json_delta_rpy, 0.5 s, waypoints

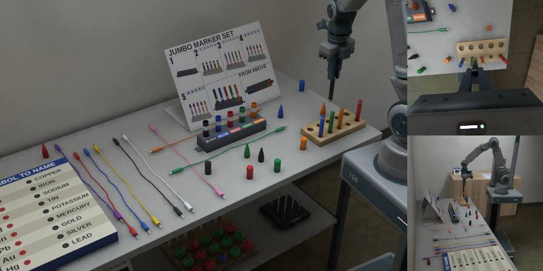R -1 -410 226, 0 1 -100, -99 -12 0, 13. Base. Camera 1008 775 1055, -34 -74 -58, -90 43 -2

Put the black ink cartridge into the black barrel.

{"arm": {"position": {"x": 189.0, "y": -56.2, "z": -8.8}, "rotation": {"roll": 0.0, "pitch": -0.2, "yaw": 0.1}, "grip": 0.00}, "base": {"forward": -0.1, "left": 0.0, "turn_left": 0.0}}
